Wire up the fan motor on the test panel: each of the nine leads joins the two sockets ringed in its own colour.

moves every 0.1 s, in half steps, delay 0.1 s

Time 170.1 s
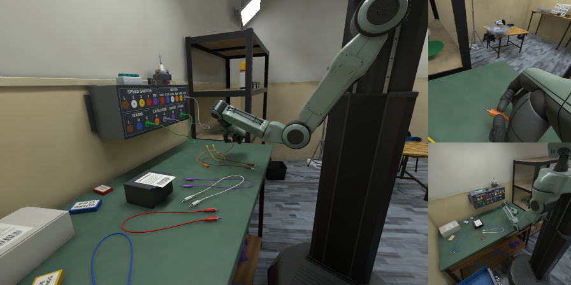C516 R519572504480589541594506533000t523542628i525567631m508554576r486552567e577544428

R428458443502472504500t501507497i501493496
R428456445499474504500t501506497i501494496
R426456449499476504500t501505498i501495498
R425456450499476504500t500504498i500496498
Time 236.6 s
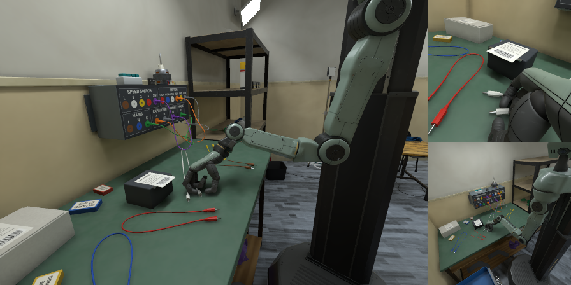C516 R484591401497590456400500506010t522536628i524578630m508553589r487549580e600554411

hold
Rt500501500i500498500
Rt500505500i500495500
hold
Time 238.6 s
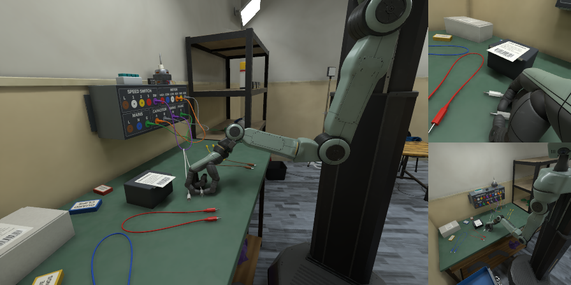C516 R485592401497590456400500506000t523541628i525568630m508552580r487550571e600554411

R500498500t500495501i499509501m500500504r500499507
R498496509m500500503
R494496521m500500504r500500502
R494500518r500500501
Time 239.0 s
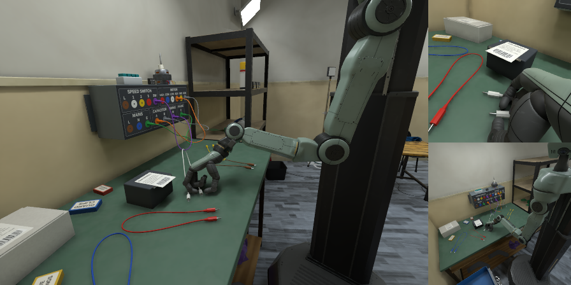C516 R484591402497590456400500506010t522536629i524577631m508552586r487548579e600554411

R498506506
R500506500
hold
Rt500501500i500498500
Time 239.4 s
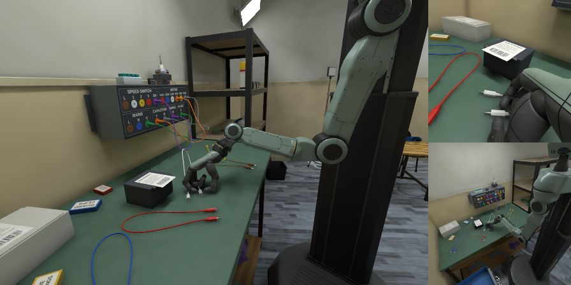C516 R484592404497590456400500506010t522536629i524578631m508552589r487548580e599553412

Rt500504500i501495500
Rt500505500
Ri500494500
Ri500495500
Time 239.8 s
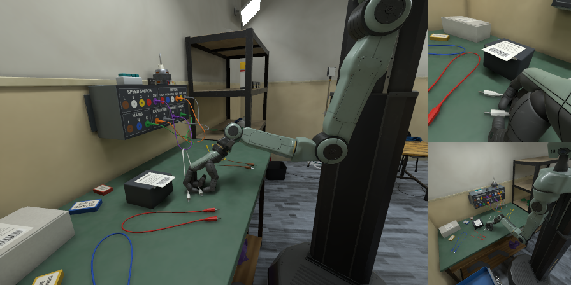C516 R484592404497590456400500506004t523539629i524573631m508552589r487548580e599553412

Ri500495500
Ri501494500
Rt499499499i500499499
Rt500501499i501498498m500500499r500500499
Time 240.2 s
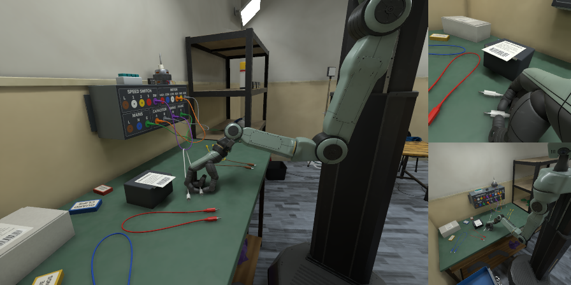C516 R484592404497590456400500506001t523540629i525568632m508552589r487548580e599553412

Rt500504498i501497497m500500496r500500496
Rt501505498i501496498
Rt500503499i500498499m500500496r500500496
Ri500498500m500500496r500500497
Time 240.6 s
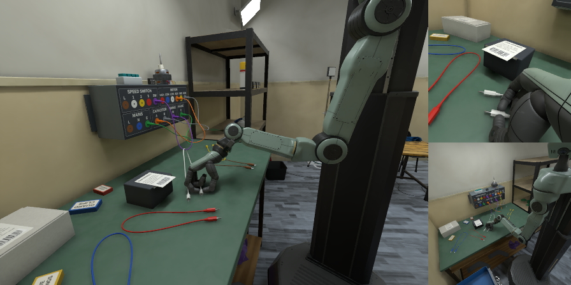C516 R484592404497590456400500506000t523541628i525567630m508552586r487549576e599553412

Rm500500496r500500497
Rr500501497
Rm500501498
R500484500t500504499i500497499m500501497r500501498
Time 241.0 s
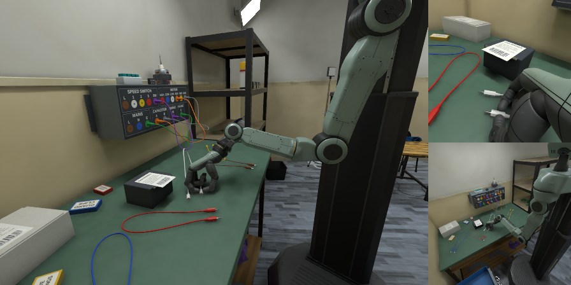C516 R484592404497590456400500506000t523541628i525567630m508552581r487549572e599553412

R498460499r500501497
R497434500t501505498i501496498m500500497
R498416503i501495498m500500497r500501497
R496408522501514498500t501506498i501494498r500501498
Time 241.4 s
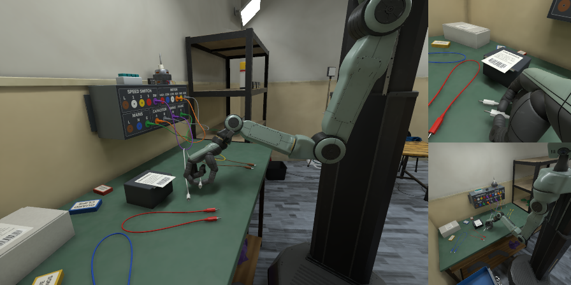C516 R483581404497590456400500507000t523542628i525567631m508553578r487550569e597553412

R494410544504530498500t501507497i501493497
R494422564506542499500i501492496m500501499
R495436576506550502500t501509496
R497446580506554505500t501510496i502491495
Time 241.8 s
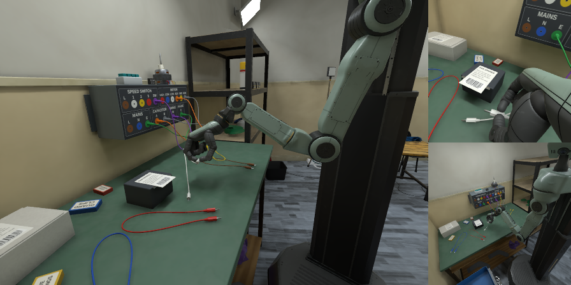C516 R482563415487591461405499531000t523542628i525566631m508554576r487551568e594552414

R498446582506554505500t501510495i502490494
R501442581505554506500
R501438578505554506500t501510495
R500434576505554506500
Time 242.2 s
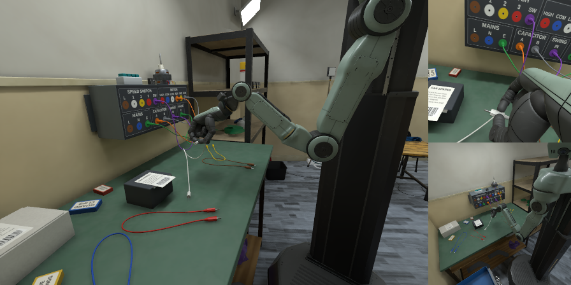C516 R481550434469591473425494566000t523542629i525566631m508554576r487551568e592552414

R498432572506554505500
R498432572506556502500
R496434575506556502500
R497434576508554503500
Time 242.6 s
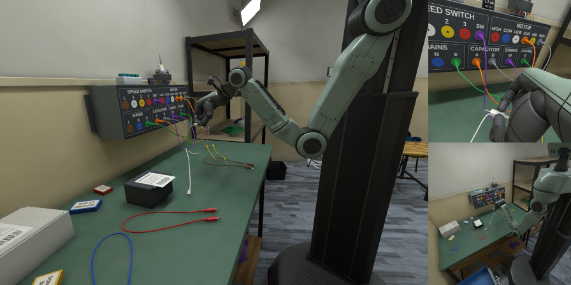C516 R480535450458590492459489591000t523542629i525566631m508554576r487551568e583549416

R501434578508554503500
R506434578506554505500
R510432576508554506500
R511430571508556506500
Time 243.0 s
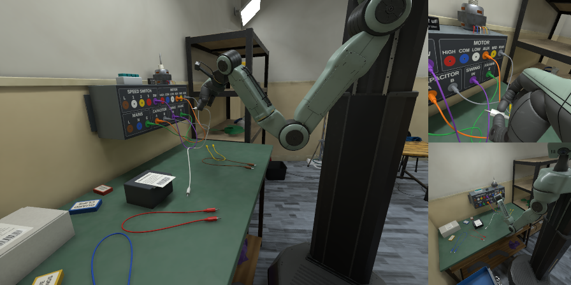C516 R481521468455588513498485599000t523542629i525566631m508554576r487551568e568542418

R509430567507556508500
R492438567505552506500
R469450567502548504500
R444480558497534500500
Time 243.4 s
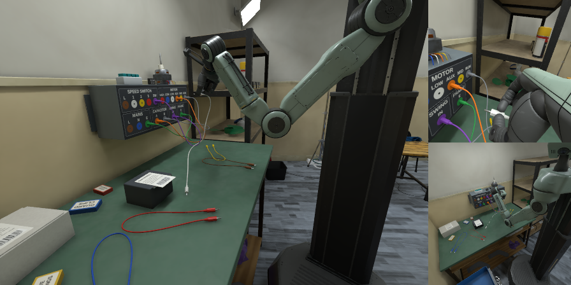C516 R481506484460585533538483591000t523542629i525566631m508554576r487551568e554531422

R425514546494518498500
R421534535494508498500
R424540530496502499500
R436536524
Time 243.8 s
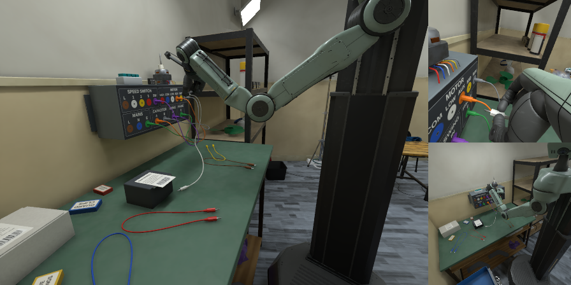C516 R465510494466587535550486585000t523542629i525566631m508554576r487551568e541517428

R450524520
R466514512
R485506503
Rt501509496i502492495
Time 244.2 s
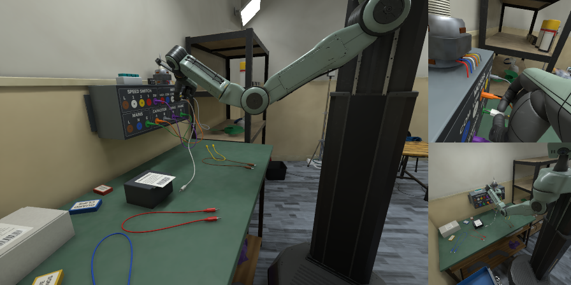C516 R456514498466588534550486585000t523542629i525566631m508554576r487551568e537511430

Rt500505498i501494497r500501499
Rt500504498i501495497
R496500499
R487498500
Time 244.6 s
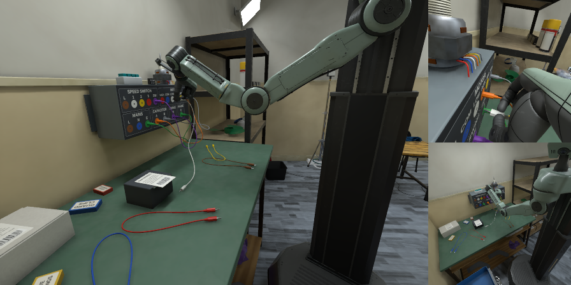C516 R456514498465587534550486586000t523542629i525566631m508554576r487552567e537511430

R483496502
R488498503
R493498502
R496500502
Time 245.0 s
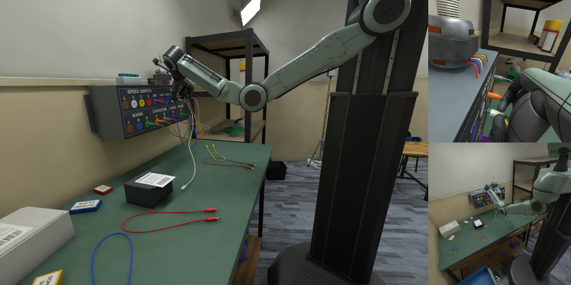C516 R453514498465587534550486586000t523542629i525566631m508554576r487552567e535509430

R496500502
R496498502
hold
R497498500
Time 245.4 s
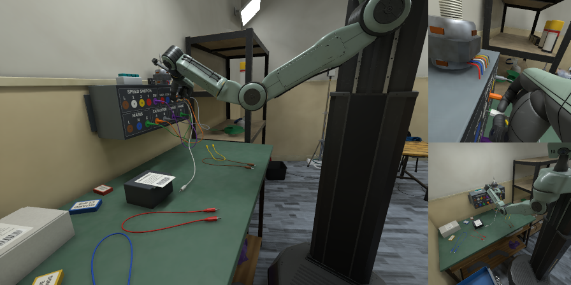C516 R452514499465587534550486586000t523542629i525566631m508554576r487552567e534507430

R498498503
R499498502
hold
hold
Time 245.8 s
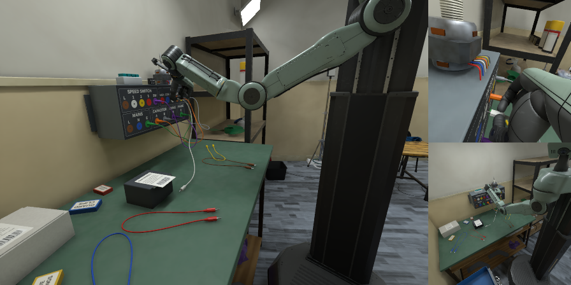C516 R451513499465587534550486586000t523542629i525566631m508554576r487552567e534507431

Rt501506497r500499501
R499498502t502509496i502491495m500499501r500499502
Rt501512495i502489494r500499501
R500500503t502513494i503488493
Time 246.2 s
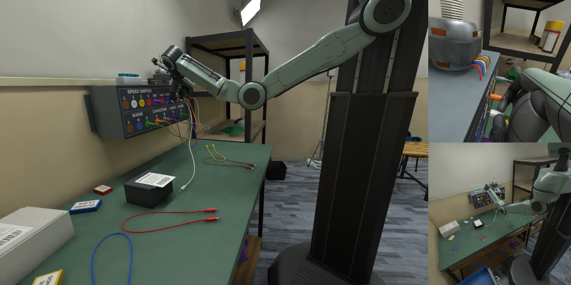C516 R451513499465587534550486586000t523542629i525566631m508554576r487551568e534507431

R498500503t502516492i503486491
R495500504t503518491i503483489m500501499r500501499
R492498504t503519489i501481486
R492500504t505522487i504479485
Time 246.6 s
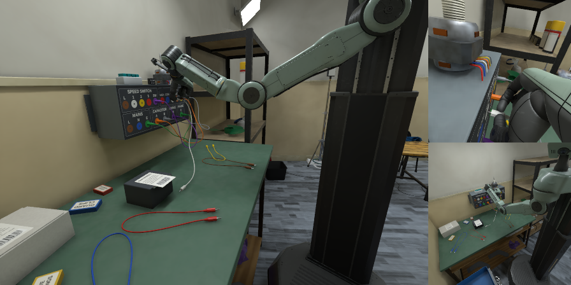C516 R451513499465587534550486586000t522543629i525567632m508554576r487552567e534506431

R491500506t505524486i505477483
R490500507
R488500506
R487500508
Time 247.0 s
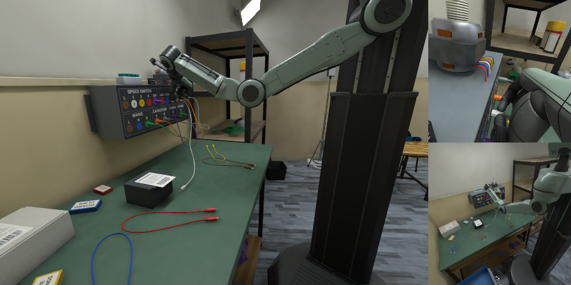C516 R449513500465587534550486586000t521543628i525567632m508554576r487552567e533505431

R487500508
R487500508
R484500508
hold
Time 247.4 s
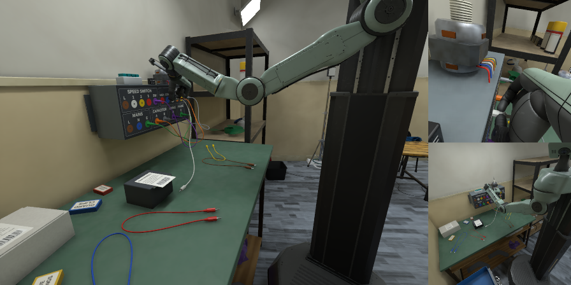C516 R448513500466587534550486586000t520544628i524567632m508554576r487552567e532503432

hold
hold
R494500505
R498500503
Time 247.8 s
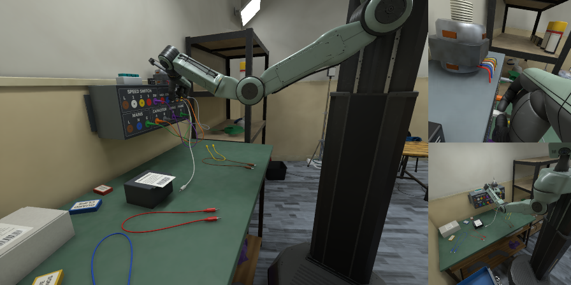C516 R448513500465587534550486586000t519544628i524567632m508554576r487552567e532503432

R503500500
R508500499
hold
Rt504523485
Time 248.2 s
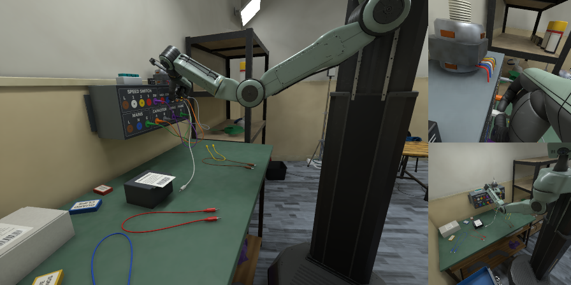C516 R449513500465587534549486586000t521543628i525567632m508554576r487552567e533505431

hold
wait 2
R503500500t502512494i502487492
R500500500t500499500i500499500
Ri500501500
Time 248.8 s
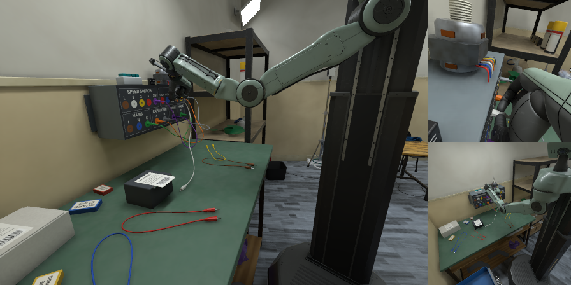C516 R449513500465587534549486586000t521543628i524567632m508554576r487552567e533504431

R504498498
R523484490t500499500i500501500
R545468481t500498500i500501500
R565468471t500495500i500505500m500500501r500500501
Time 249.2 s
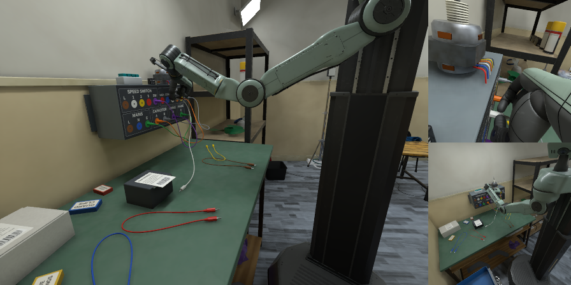C516 R451512499465587534550486586000t521542628i524568632m508554576r487552567e533505431

R576478463501498498500t501494500i499508499m500499506r500498505
R559504442500488497500t501496500m500499507r500498506
R526530417496474495500t501499501i499503499m500500507r500499506
R499546402495466494500t501501500m500500507r500499507
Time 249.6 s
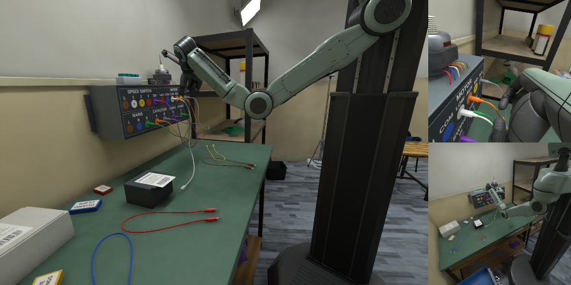C516 R465508491464587533546486588008t521536628i524575631m508553580r487550571e540517427

R486550396496462495500m500499506r500499506
R483548397496460495500m500499505r500498505
R485546398496460495500
R488544398497460498500
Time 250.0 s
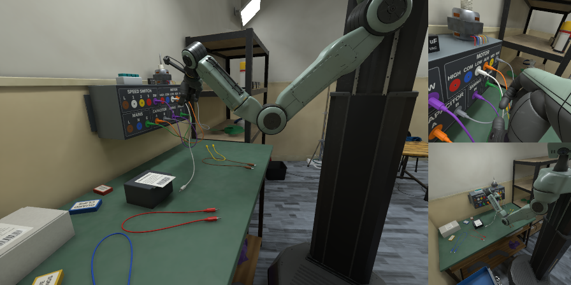C516 R463518468460590520519487597007t522537628i523576631m508553588r487549579e549528417

R490544397497460498500
R493544397497460498500
R494542395497458498500
R496542396497458498500
